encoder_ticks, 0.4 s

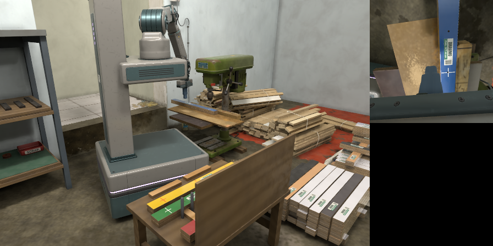R joints -60 77 -13 82 28 23 -77, 405 422 384, 3 -1 -100, 95 32 2, 0. Torso joints 312. Base. Camera -356 -1255 831, 39 86 -33, 91 -42 -1
1362,2922,1903,2984,2361,2315,1177,0,312,0,0,2048

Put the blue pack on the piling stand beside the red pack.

1366,2974,1866,2872,2343,2398,1215,1,312,0,0,2048
